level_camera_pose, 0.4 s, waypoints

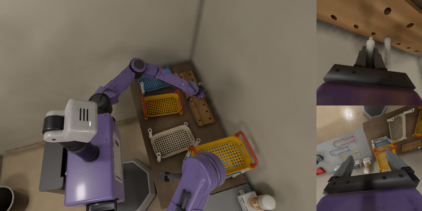R 89 653 73, 0 100 0, -15 0 99, 94. L 280 1127 695, 53 79 31, -51 1 86, 21. Base. Camera 2051, -2 88 47, 100 2 0
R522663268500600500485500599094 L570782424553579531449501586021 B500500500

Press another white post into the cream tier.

L548776387553579531449500586000
